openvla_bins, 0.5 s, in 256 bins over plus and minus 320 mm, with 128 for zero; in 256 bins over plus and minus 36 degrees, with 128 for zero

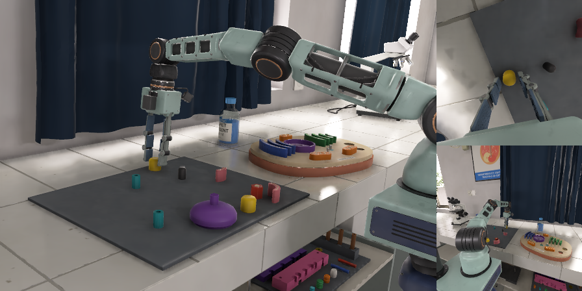R -172 28 1251, -12 98 17, 76 20 -62, 46. Base. Camera 400, 5 -97 -25

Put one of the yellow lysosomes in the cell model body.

128 129 128 128 128 128 43 128 128 128
